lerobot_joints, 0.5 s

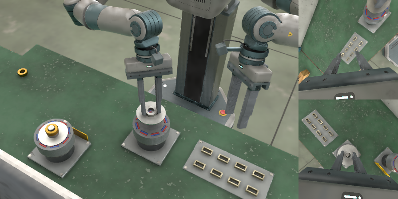R joints 83 0 -70 84 -112 93 35, 650 164 167, 25 23 -94, 69 -73 0, 35. L joints 97 64 -78 116 82 -98 8, 586 399 227, 32 10 -94, -62 -73 -28, 60. Torso joints 685. Camera 1182 504 936, -55 -36 -75, -55 84 0
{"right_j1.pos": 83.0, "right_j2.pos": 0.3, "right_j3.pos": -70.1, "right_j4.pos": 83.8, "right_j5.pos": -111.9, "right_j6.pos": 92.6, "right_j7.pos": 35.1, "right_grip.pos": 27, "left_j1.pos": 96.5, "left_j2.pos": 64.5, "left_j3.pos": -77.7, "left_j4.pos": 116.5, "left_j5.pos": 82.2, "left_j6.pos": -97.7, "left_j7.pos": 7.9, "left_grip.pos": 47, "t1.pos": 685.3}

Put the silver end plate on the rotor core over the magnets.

{"right_j1.pos": 82.4, "right_j2.pos": 0.3, "right_j3.pos": -70.2, "right_j4.pos": 83.7, "right_j5.pos": -112.1, "right_j6.pos": 91.8, "right_j7.pos": 34.5, "right_grip.pos": 19, "left_j1.pos": 96.5, "left_j2.pos": 64.5, "left_j3.pos": -77.7, "left_j4.pos": 116.5, "left_j5.pos": 82.2, "left_j6.pos": -97.7, "left_j7.pos": 7.9, "left_grip.pos": 47, "t1.pos": 685.3}
